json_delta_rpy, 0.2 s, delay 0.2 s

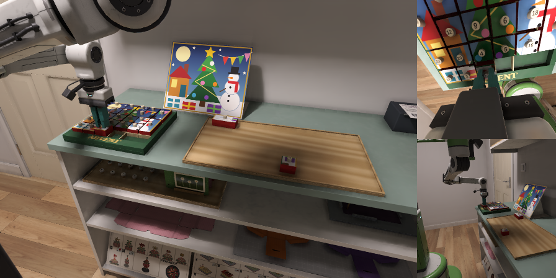R 544 305 63, 0 0 -100, 0 -100 0, 12. Base. Camera -86 -238 467, 82 23 -52, 27 -96 0

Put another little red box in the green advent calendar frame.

{"arm": {"position": {"x": 0.0, "y": -0.1, "z": -1.9}, "grip": 0.00}}
